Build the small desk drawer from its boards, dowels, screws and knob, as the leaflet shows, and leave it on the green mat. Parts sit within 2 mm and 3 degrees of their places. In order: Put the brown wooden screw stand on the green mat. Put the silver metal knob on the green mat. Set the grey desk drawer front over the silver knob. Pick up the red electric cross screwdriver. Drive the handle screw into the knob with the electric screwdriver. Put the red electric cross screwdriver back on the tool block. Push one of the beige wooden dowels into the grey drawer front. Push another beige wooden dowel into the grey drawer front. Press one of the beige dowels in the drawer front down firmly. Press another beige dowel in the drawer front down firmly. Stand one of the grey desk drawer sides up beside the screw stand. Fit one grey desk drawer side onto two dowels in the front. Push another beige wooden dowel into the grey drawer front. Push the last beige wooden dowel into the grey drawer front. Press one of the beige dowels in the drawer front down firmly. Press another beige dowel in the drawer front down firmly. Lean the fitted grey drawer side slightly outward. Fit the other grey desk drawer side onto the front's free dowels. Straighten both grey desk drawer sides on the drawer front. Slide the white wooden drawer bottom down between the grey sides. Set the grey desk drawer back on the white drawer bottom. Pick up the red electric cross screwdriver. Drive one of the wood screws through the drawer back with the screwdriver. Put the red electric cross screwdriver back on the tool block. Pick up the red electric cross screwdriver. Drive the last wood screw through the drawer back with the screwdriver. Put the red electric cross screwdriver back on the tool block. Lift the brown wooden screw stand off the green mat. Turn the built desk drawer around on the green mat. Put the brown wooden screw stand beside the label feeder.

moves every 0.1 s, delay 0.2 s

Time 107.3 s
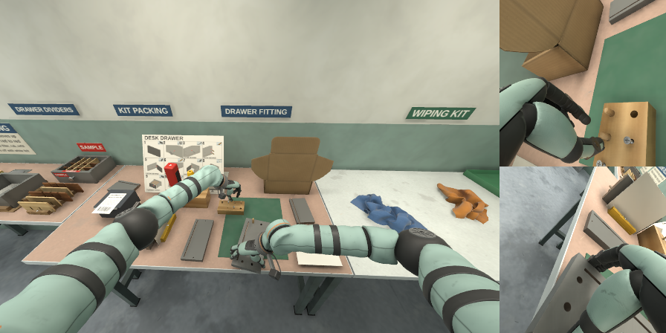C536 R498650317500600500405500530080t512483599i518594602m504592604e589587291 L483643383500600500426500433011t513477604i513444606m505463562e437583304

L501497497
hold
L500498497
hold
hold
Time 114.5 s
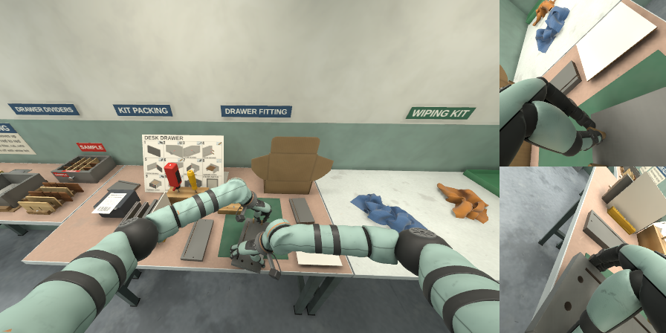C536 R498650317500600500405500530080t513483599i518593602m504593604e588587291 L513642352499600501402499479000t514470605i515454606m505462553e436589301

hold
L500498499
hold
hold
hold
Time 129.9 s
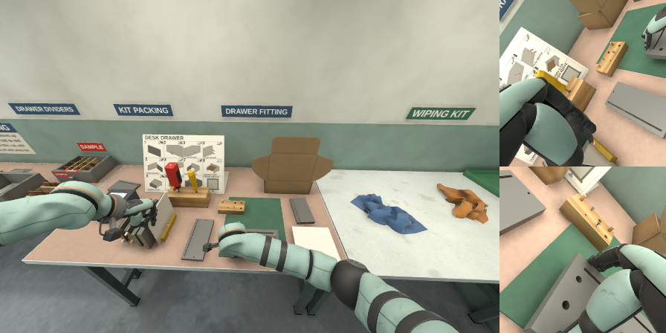C536 R487649335497600500507500600080t514485601i518595602m503593604e557607285 L429606324500600499461499408000t517463572i514454606m505463565e369548251

Lt496546492i505475486m500451500
Lt499527487i503488492m501474493
Lt501512491m500490496
hold
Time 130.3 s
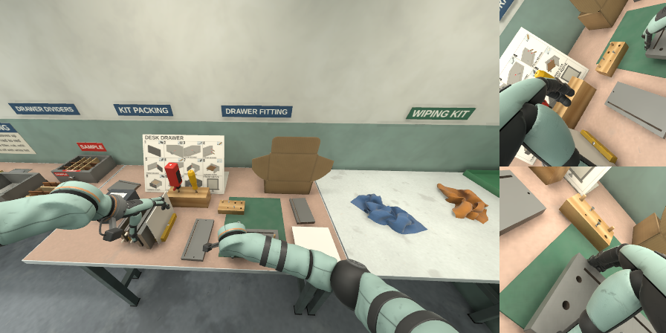C536 R487649335497600500507500600080t513485601i518595602m503593604e557607285 L429606324500600499461499408081t512520598i516396594m503399595e369548251

R501499499t498511503i500489504m500494501 L499497504t501495504i500506505m500506505
Rt501500500i500499500m500500501 L493494513500499500500t500489509i500512509m500512509
Rt500499499i500501499m500501499 L487490523500497500500t500489508i500513509m500512509
Rt500499499i500501499m500501499 L481487532500496500500t500492505i500506504m500505504
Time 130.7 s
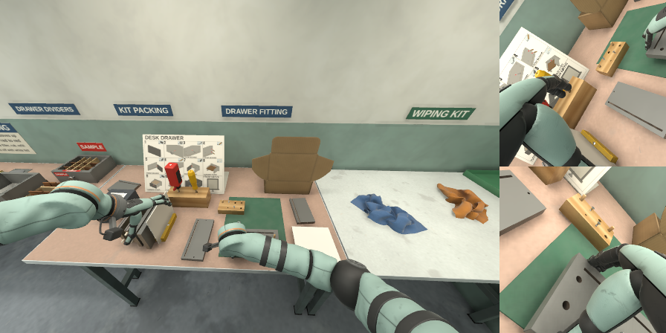C536 R487649335497600500507500600080t513484601i518595602m503593604e557607285 L429606325500600499461499408081t513530591i518391591m503391593e369549252

Rt500499499i500502499m500502498 L478485537501496500500i500504503m500504503
Rt500498498i500503498m500503498 L476484538501496500500t500496502
R502492498t499494496i500507495m500508495 L476484537500496501500t500501499i500505502m500504501
R504482498500499500500t499491494i500509493m500510492 L477485537501496501500t500505497i500502500m500501500
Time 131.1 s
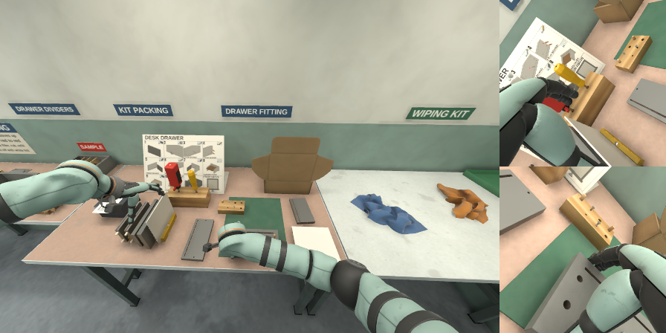C536 R487649335497600500507500600080t514482600i518597601m503595603e557607285 L421601338500600499466499406081t513519599i518402600m503402601e370552257

R514477496500497500500t499493495 L478485538501496501500t500500499
R530477493500493500500i499503497e533497502 L477484539501496501500t500495502i500503501m500502501
R541479492500490500500m500501499e546495500 L480485535501496501500t500486505i500509503m500506501
R544481491500489499500e549493497 L484488527501497501500t500499501i500499500m500499500
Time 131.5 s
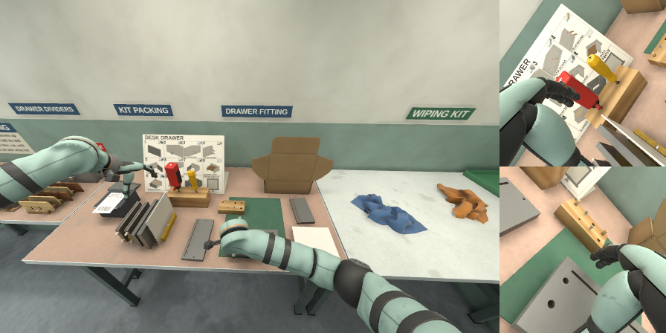C536 R490643334497600500505500600080t513474594i518605594m503605596e561607285 L410596356500600499471499404081t513520598i518406601m503404602e374556267

R545482490500489499500e549490494 L489491517501498501500t500496501i500500501m500501500
R545483489500489499500e549487491 L495495507t500505498i500494498m500497499
R545483489499489499500
R544482490499489500500
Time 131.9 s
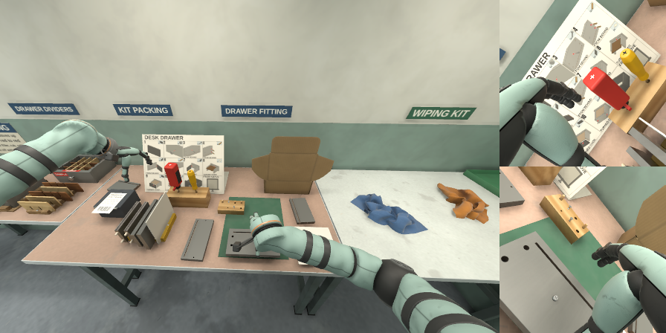C536 R508635330498600501489499599080t513473593i517606593m503606595e582604283 L402591368500600499475499403081t513513601i518408602m503406602e379558275

R545482491500489500500 Lm500499500
R545483491500489499500
R545483490499489499500
R545483490499489500500
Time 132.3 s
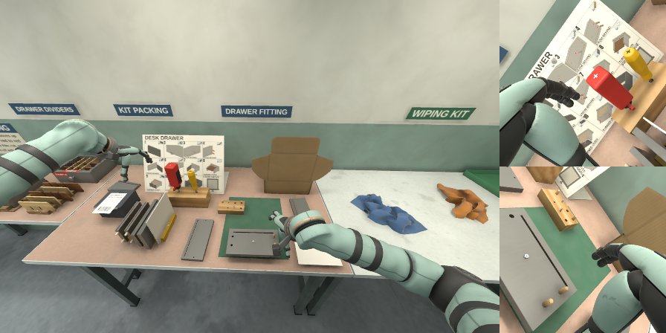C536 R527628326498600501472499596080t513473593i517606593m503606595e603596276 L402591369500600499476499403081t513516600i518405601m503405602e379558276

R545483491500489500500
R545482490500489499500
R544482490500490499500
R544483491500490500500
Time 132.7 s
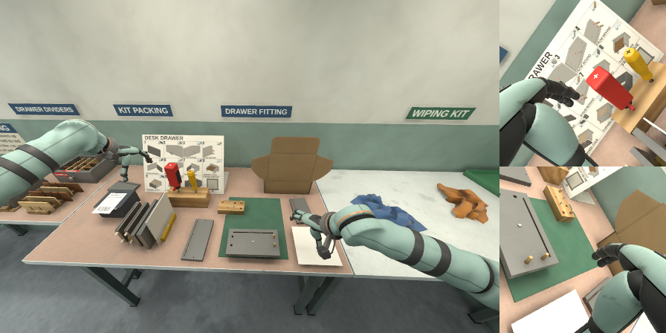C536 R546621322499600500456499590080t513473593i517606593m503606595e621584264 L402591369500600499476499403081t513516600i518405601m503404602e379558276

R540485492499490500500
R533487493500492499500
R522491495500495499500
R509495497
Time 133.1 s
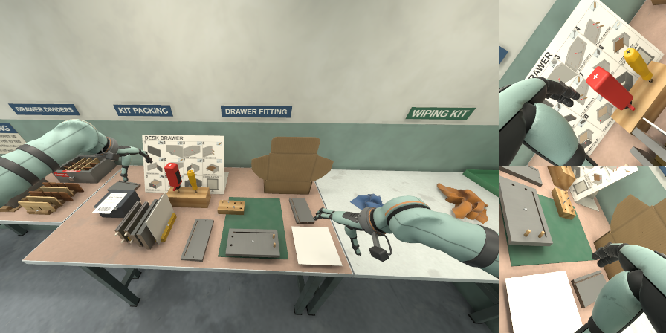C536 R565614319499600500443500582080t513473593i517606593m503606595e632567249 L402591369500600499476499403081t513516600i518405601m503404602e379558276

R502498499
hold
hold
hold
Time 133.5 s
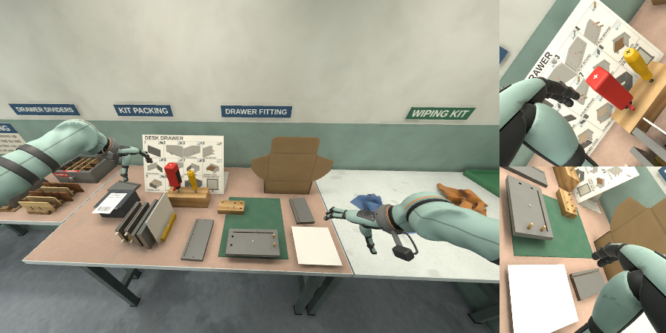C536 R571612318500600500439500579080t513473593i517606593m503606595e634561245 L402591369500600499476499403081t513516600i518405601m503404602e379558276

hold
L499498498
R500500499
L500498499
hold
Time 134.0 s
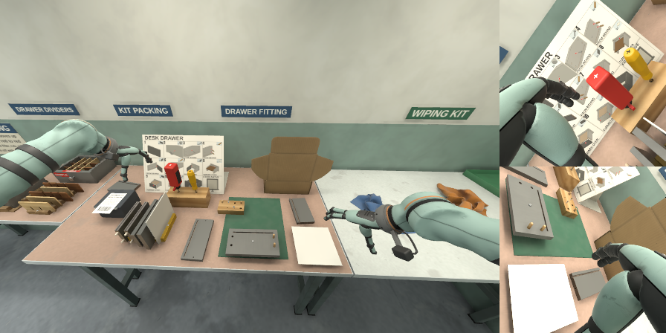C536 R571612317500600500439500579080t513473593i517606593m503606595e634561245 L401591369500600499476499403081t513516600i518405601m503404602e379558276

hold
R500498498
B503505500
B508513500
B514522500
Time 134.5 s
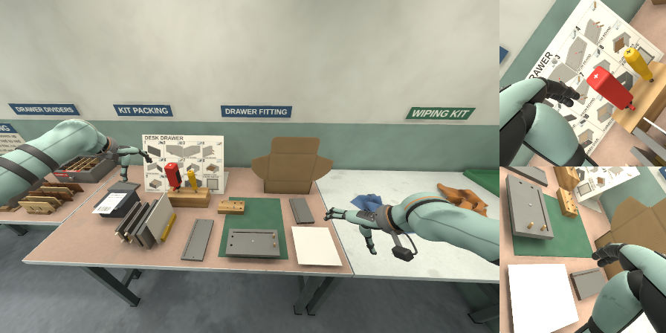C536 R570612317500600500439500579080t513473593i517606593m503606595e634561245 L401591369500600499476499403081t513516600i518405601m503404602e379558276

B519530499
B523538499
B527545500
B531550500
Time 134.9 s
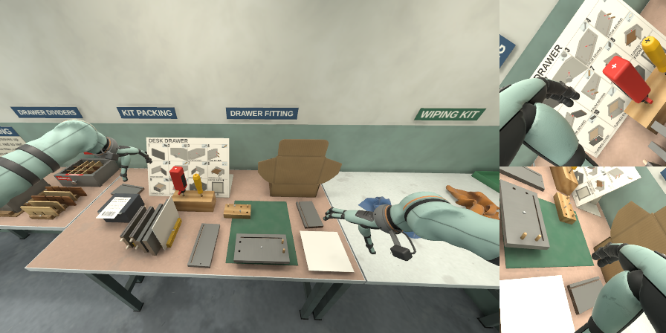C536 R570612318500600500439500579080t513473593i517606593m503606595e634562245 L401590369499600499476499403081t513516600i518405601m503404602e380558276

B533553499
B534555499
B534556499
B534555499
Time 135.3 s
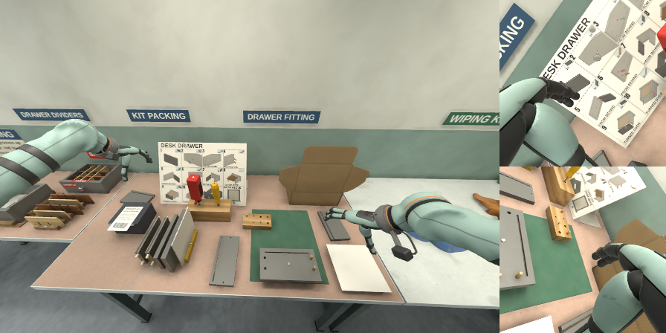C536 R570612318500600500439500579080t513473593i517606593m503606595e637561243 L401591369500600499476499403081t513516600i518405601m503404602e382558275

B533553499
B530549500
B526544500
B523537499
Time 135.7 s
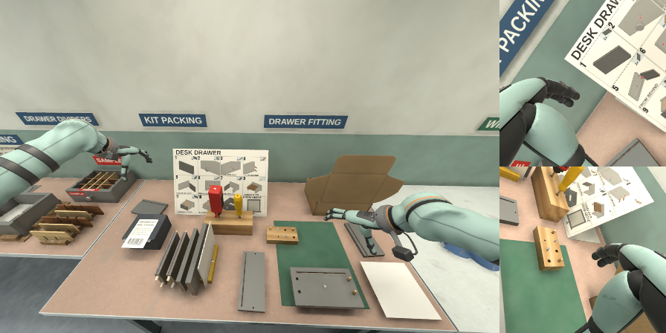C536 R571612317500600500439500579080t513473593i517606593m503606595e637561242 L402591369500600499476499403081t513516600i518405601m503404602e382558274

R503499497 B518529499
B513521500
B507512500
hold
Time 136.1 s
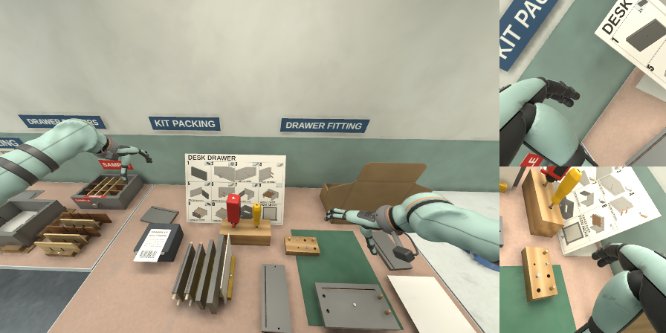C537 R571612317501600500439501579080t513473593i517606593m503606595e636561242 L402591368500600499476499403081t513516600i518405601m503404602e381558274

hold
hold
hold
hold
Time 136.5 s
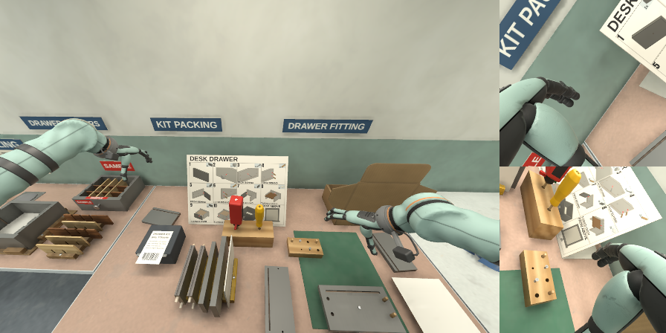C536 R571612317500600500439500579080t513473593i517606593m503606595e634561244 L402590369500600499476499403081t513516600i518405601m503404602e378558276

hold
hold
hold
hold
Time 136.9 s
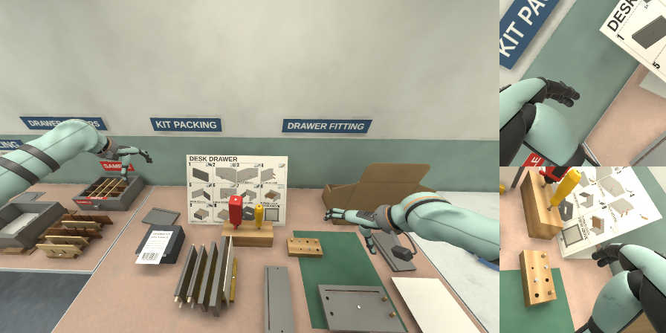C536 R571612317500600500439500579080t513473593i517606593m503606595e634561244 L402591369500600499476499403081t513516600i518405601m503404602e379558276

hold
L500510499
L499524499
L498536499
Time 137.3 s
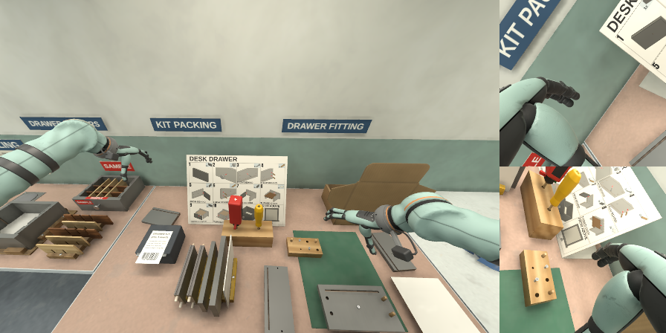C536 R570612317500600500439500579080t513473593i517606593m503606595e633561245 L401591369500600499476499403081t513516600i518405601m503404602e379558276

L498543498
L499546498
L499547498501499500500
L499548498
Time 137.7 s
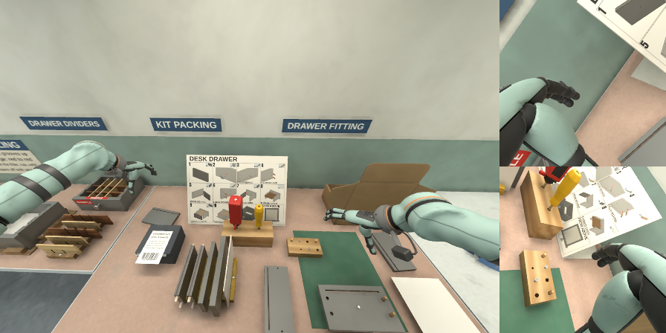C536 R570612317500600500439500579080t513473593i517606593m503606595e634561245 L401609369500600499476499403081t513516600i518405601m503404602e379565275

L499547498
L499547498
L498546498
L499536498
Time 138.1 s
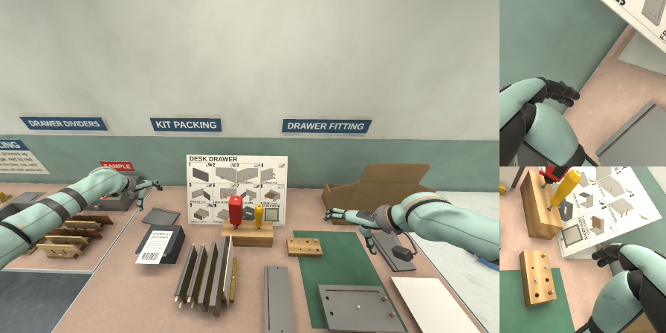C536 R570612317500600500439500579080t513473593i517606593m503606595e634561245 L400630368500600500476500403081t513516600i518405601m503404602e381575275

L500525498501499500500
L500512499
L500502499
hold
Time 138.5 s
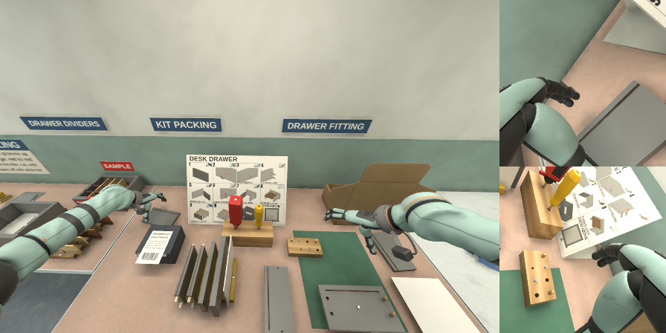C536 R570612317500600500439500579080t513473593i517606593m503606595e634561245 L400646368500600500477500403081t513516600i518405601m503404602e384584275

hold
L500505499
L500512500
L500518500
L500521499
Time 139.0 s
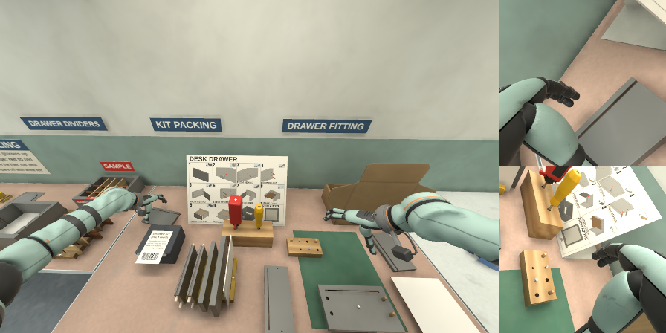C536 R570612317500600500439500579080t513473593i517606593m503606595e634561245 L400648368500600500477500403081t513516600i518405601m503404602e385585275

L500518499
L500511499
hold
hold
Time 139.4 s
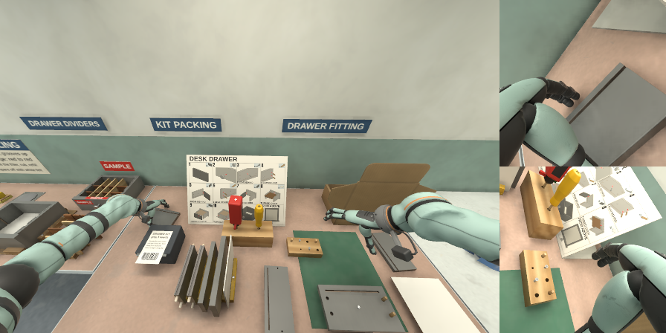C536 R570612317500600500439500579080t513473593i517606593m503606595e634561245 L400656368500600500477500403081t513516600i518405601m503404602e389590276

hold
L499499499t500496503i500505503m500505503
hold
L500499499t500496502i500506503m500505502
Lt500493502i500506502m500506501
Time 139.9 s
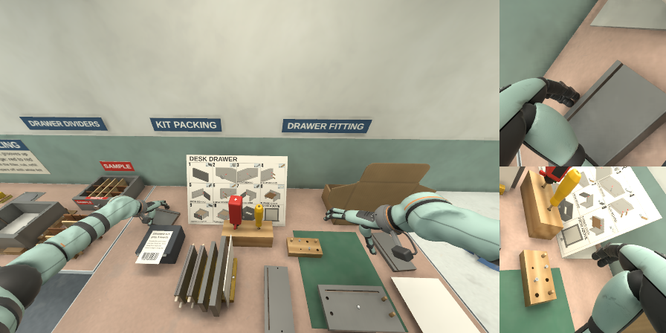C536 R570612317500600500439500579080t513473593i517606593m503606595e634561245 L399657368500600500477500403081t513516600i518406601m503405603e389590276

Lt500494502m500506501
Lt500497501
Li500505501
L499500499t500499501i500507501
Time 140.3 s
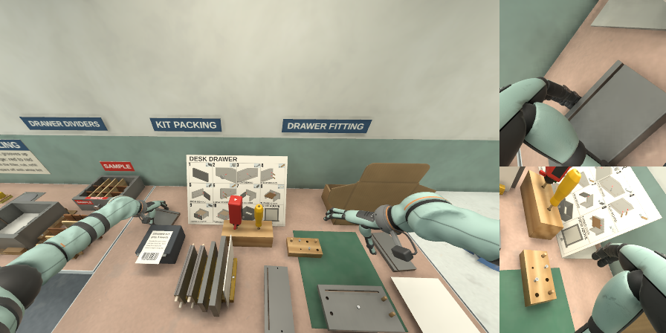C536 R570612317500600500439500579080t513473593i517606593m503606595e634561245 L399657369500600501477501403081t513509603i517413605m503409604e389591276

Lt500498501i500503501
Lt500497501i500499500m500499500
Lt500478504i500511502m500504501
Lt501459501i499526501m500511501
Lt503446494i499537498m500518501
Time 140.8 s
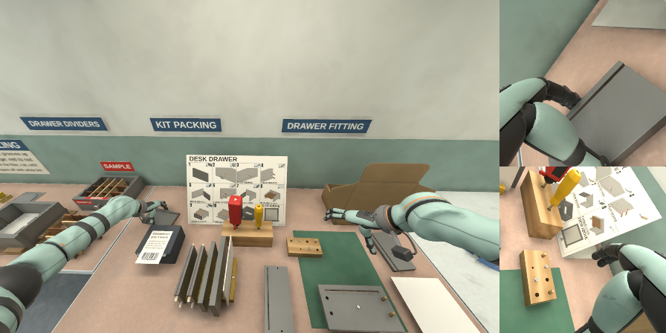C536 R570612317500600500439500579080t513473593i517606593m503606595e633561245 L399657369500600501477501403081t513509604i518416605m504410604e389591277

Li499538498
Lt504450491i499540497m500514501
hold
Lm500514501
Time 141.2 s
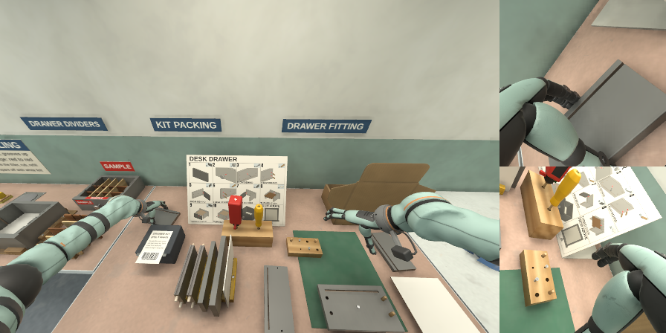C536 R570612318500600500439500579080t513473593i517606593m503606595e633561245 L399657369500600501477501403075t512502605i518415605m504414605e389590277

R498497500t500503502i500498502m500497502 L500499498
R493491503502497502500t500508505i500492506m500492506 L502490498
R486483506503494504500t500512507i500488508m500488508 L505478497499500499500
R480474509505491507500i500487508m500488507 L515466493499500496500
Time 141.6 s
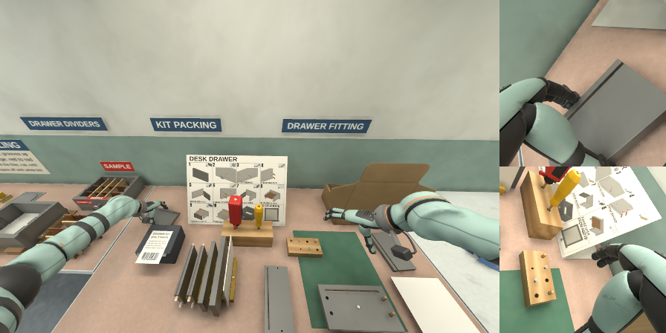C536 R570611318500600500439500579080t513474594i517605594m503604596e633561245 L399656368500600501477500403074t512501605i518416605m504415605e389590277

R475468511506489509500t500506504i500487507m500487505 L525461489499500493500
R473465512507488509500t500504502i500488504m500488502 L530461487499500491500
R473465513507488509500t500503502i500488502m500489501 L532462487499500490500e489482495
R472466514507488509500t500505502i500490500m500489500 L533462487498500490500
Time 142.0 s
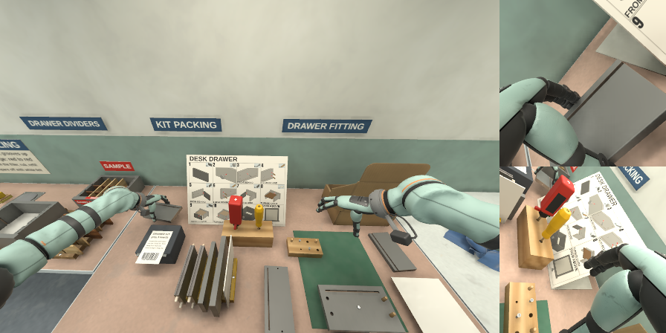C536 R560600323489599507429487569080t512485601i517589604m503589605e632563250 L407642365507600499477501403074t512502605i518416605m504415605e384585273

R472466514507488509500t500509503i501489500m500487501 L534462487498499490500
R473466514507489510500t500511502i501488500m500488500 L534463487499499490500
R473466514507489510500t500509501i500493500m500490500 L533463487499500490500t505450492i499540497
R473466513507488509500t500511500i500495500m500495500 L533462487499500490500
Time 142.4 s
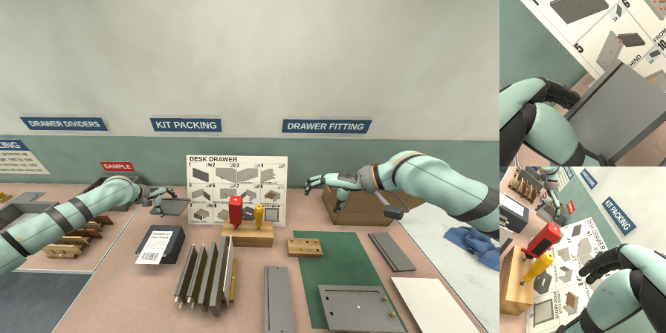C536 R547585330474596514420471553069t512493604i518574605m504574605e628567260 L422627360521598497479502402074t512502605i518417605m504415606e379577271

R473466513507488509500t500511500i500496500m500497500 L533462487498500490500
R473467514507488510500t500511500i500497500 L534463487498500491500
R473467514507489509500t500502500i500497500m500498500 L535463488499500490500
R473466513507489509500t501508499i500492499m500496499 L537466490499500489500
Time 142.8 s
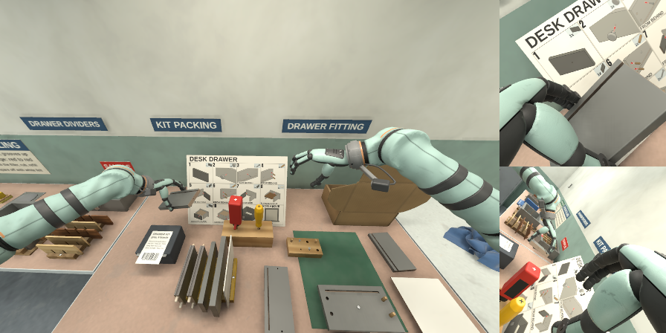C536 R535570337458589517417455534048t512506605i518567605m504566605e620570273 L437612354534594496479503402074t512503605i518417605m504416606e377572271

R473467513507489509500t500503500i499500500m499500500 L539469492498500489500
R477472511506490508500t500507500i500497500m500499500 L541472495498500489500
R483479508504493506500t500501500i500504500m500502500 L543475497499499489500
R491488504502496504500m500501500 L544477498499499488500t506450492i498540496m499513500
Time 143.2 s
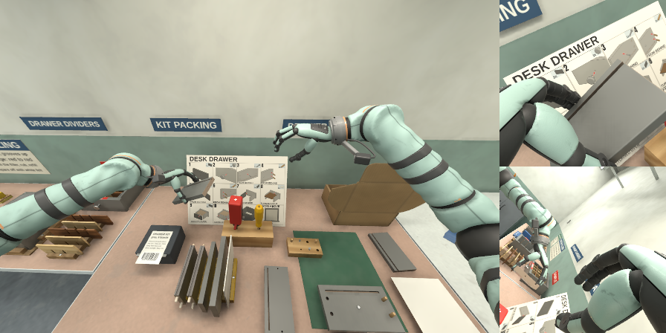C536 R522556343444581516420442514038t513512604i517563605m503564605e607571286 L454598350548588494481504402074t512503605i518417605m504416606e379569274

Ri500503500 L544477498499500488500
L545477497499500489500
L545477498499500489500
L544477498499499488500
